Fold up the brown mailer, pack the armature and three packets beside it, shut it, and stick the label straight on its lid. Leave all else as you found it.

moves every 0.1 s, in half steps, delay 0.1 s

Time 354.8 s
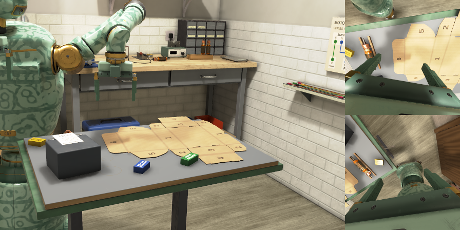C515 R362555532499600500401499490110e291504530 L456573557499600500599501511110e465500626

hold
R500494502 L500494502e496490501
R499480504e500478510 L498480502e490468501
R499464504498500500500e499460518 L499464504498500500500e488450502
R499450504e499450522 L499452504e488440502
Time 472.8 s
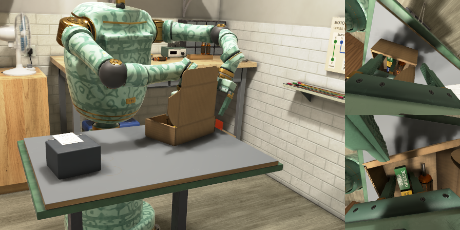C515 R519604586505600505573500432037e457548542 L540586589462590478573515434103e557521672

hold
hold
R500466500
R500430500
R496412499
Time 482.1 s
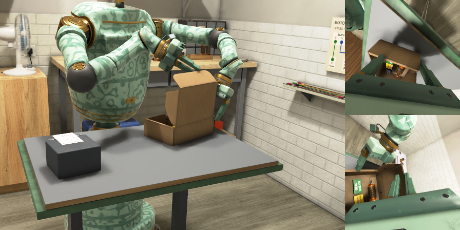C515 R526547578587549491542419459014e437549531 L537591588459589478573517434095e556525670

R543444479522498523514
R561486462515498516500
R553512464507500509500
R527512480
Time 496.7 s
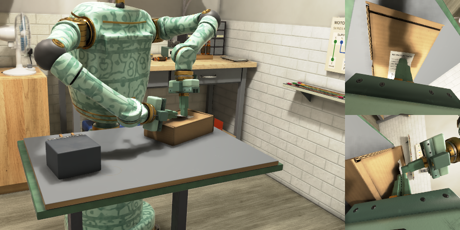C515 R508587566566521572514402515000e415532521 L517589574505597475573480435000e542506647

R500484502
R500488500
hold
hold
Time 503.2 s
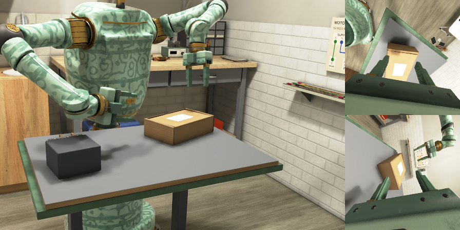C515 R473576545566520572514402515069e382523526 L530567601505597476573480435070e552491678

hold
hold
hold
hold
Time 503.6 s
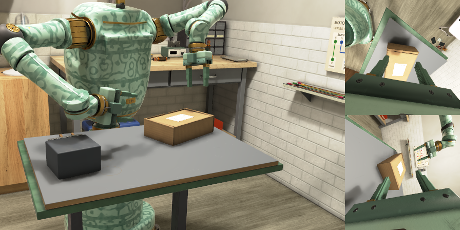C515 R473576545566520572514402515069e382523526 L530567601505597476573480435070e552491677

done
